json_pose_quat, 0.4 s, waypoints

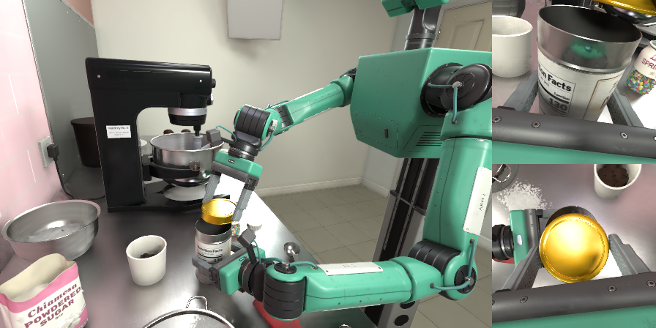R 651 255 168, 35 30 -89, 66 -75 0, 88. L 669 272 56, 60 -77 -21, -79 -61 0, 82. Camera 673 760 454, -14 -93 -33, -99 12 5
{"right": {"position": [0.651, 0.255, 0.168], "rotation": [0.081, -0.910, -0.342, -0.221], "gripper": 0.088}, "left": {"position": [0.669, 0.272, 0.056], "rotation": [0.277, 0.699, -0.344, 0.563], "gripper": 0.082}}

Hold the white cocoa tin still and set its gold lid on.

{"right": {"position": [0.664, 0.270, 0.158], "rotation": [0.080, -0.911, -0.337, -0.224], "gripper": 0.078}, "left": {"rotation": [0.274, 0.702, -0.346, 0.559], "gripper": 0.072}}
